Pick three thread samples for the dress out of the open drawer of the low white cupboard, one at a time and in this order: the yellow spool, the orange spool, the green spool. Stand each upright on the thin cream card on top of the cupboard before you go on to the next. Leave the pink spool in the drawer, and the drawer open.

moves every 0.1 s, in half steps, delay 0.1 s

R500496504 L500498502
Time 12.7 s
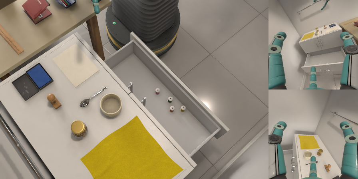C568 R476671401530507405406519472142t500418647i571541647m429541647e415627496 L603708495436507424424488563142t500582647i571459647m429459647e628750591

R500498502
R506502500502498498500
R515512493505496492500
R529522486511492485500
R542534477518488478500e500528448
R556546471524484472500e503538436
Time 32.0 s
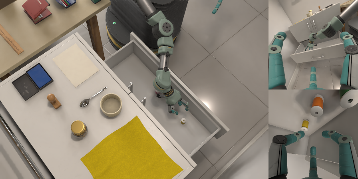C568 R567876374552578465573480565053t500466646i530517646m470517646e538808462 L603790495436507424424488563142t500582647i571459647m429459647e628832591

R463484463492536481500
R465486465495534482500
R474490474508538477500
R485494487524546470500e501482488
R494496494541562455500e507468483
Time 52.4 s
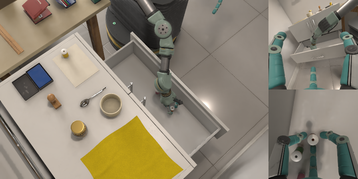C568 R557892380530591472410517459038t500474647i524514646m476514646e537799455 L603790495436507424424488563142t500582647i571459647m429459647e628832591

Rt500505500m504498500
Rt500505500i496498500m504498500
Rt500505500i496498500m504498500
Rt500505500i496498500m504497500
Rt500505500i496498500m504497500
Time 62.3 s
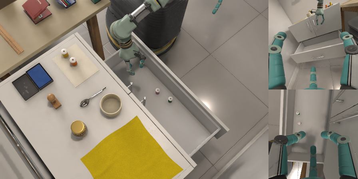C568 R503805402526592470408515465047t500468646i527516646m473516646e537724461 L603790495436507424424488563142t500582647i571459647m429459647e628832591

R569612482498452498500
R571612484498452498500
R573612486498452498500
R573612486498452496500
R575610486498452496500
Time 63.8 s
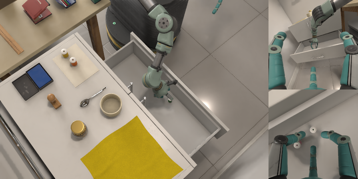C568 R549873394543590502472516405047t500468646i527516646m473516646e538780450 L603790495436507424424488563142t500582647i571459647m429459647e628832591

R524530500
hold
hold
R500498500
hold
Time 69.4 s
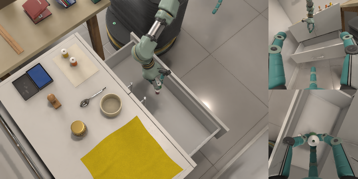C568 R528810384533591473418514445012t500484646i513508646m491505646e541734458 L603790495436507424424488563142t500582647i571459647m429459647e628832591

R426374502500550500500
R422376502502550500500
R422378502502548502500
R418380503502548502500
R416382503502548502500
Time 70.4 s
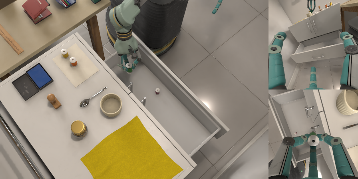C568 R495763384509592461401513508012t500484646i513508646m491505646e529710465 L603790495436507424424488563142t500582647i571459647m429459647e628832591

R371444494502550500500
R365468493502548500500e431492461
R361492491502542500500e428502456
R363512491502536500500e428510454
R369526492500528502500e428518452
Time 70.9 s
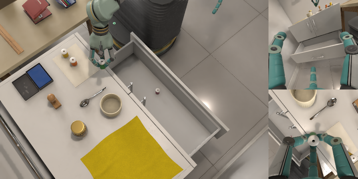C568 R465753383495592462411513544012t500484646i513508646m492505646e515706459 L603790495436507424424488563142t500582647i571459647m429459647e628832591

R387536493500518502500
R415540497500510502500
R448542498
R476542500
R490536501
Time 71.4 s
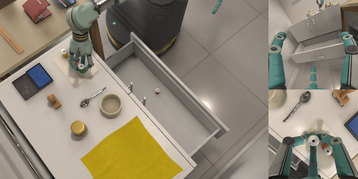C568 R446761382490593463416512554012t500484646i513508646m492505646e503710451 L603790495436507424424488563142t500582647i571459647m429459647e628833591

hold
hold
hold
hold
R502504502
R502510502t500506497i494495496m504497497
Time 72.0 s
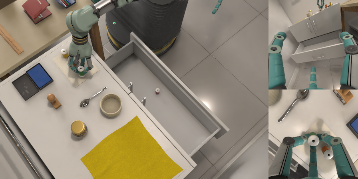C568 R445765382490593463416512553012t500484646i513508646m492505646e503712450 L603790495436507424424488563142t500582647i571459647m429459647e628832591

R500514502t500502499i498498499m501499499
R500514502t500499500i501500500m499500500
R498510504t500498500i502501500m498501500
Rt500497500i503501500m497502500
Rt500496500i504502500m496502500
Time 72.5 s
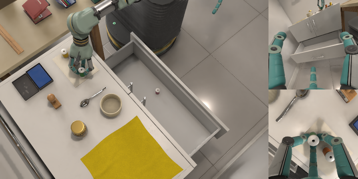C568 R445768382490593463416512553015t500482646i515509646m490505646e504713449 L603790495436507424424488563142t500582647i571459647m429459647e628832591

Rt500489500i510506500m486508500
Rt500491500i508505500
hold
hold
hold
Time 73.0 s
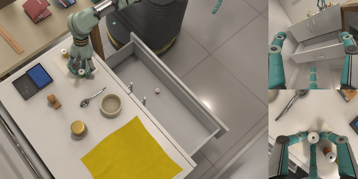C568 R445769382490593463416512553039t500471646i524514646m477513646e504713449 L603790495436507424424488563142t500582647i571459647m429459647e628832591

hold
R500478502m499501500
R500456502
R500424502
R501404508t500495500i505502500m496502500
R504400522t500487500i512507500m489507500
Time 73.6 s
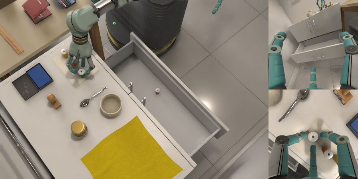C568 R445765382490592463416512553042t500471646i525514646m475514646e503711450 L603790495436507424424488563142t500582647i571459647m429459647e628832591

R509408541t500485500i514508500m486508500
R518426569e524452552
R523444590t500495500i505503500e545452563
R526462604m498501500
R526474604
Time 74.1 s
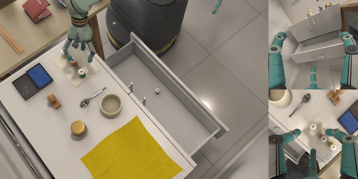C568 R448746391490592463416512553073t500455646i539522646m461522646e505701459 L603790495436507424424488563142t500582647i571459647m429459647e628832591

R521484589
R515488567
R509492539
R504496520
hold
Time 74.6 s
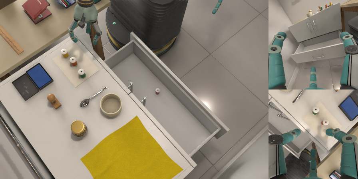C568 R452742408490592463416512553074t500455646i539522646m461523646e514697470 L603790495436507424424488563142t500582647i571459647m429459647e628832591

hold
hold
hold
hold
hold
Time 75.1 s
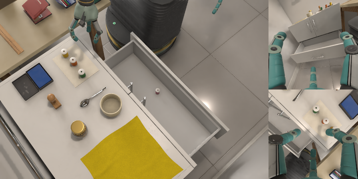C568 R452742408490592463416512553074t500455646i539522646m461523646e515697470 L603790495436507424424488563142t500582647i571459647m429459647e628832591

hold
hold
hold
hold
hold
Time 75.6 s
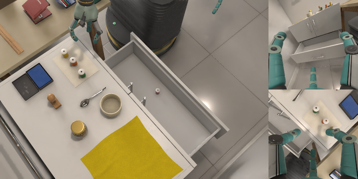C568 R452742408490592463416512553074t500455646i539522646m461523646e515697470 L603790495436507424424488563142t500582647i571459647m429459647e628832591

done
